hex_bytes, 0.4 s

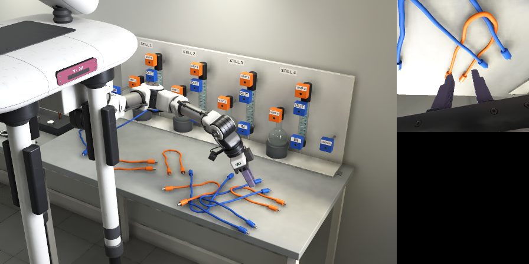R 185 916 1481, 45 89 -2, 5 0 100, 32. Base. Camera 999, 0 44 90, 100 -1 0

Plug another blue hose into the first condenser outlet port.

7D656F74499E81BB52B56800800800
